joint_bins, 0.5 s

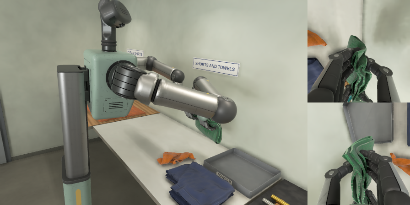R joints 73 29 -77 108 -84 -52 -19, 622 -90 280, 66 2 -75, -75 3 -66, 9, tips 0 -12 143, 23 11 145, 0 14 147, -23 12 145. L joints 90 23 -98 108 -75 -44 -6, 615 51 281, 67 -3 -74, 75 3 67, 9, tips 0 16 145, 23 -4 147, 0 -11 148, -23 -3 147. Torso joints 864. Base. Camera -136 -895 722, 41 86 -30, 91 -41 5

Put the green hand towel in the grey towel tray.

128 128 128 128 128 128 128 0 128 128 128 128 128 128 128 128 128 128 128 128 128 128 128 128 128 128 128 0 128 128 128 128 128 128 128 128 128 128 128 128 128 197 71 121
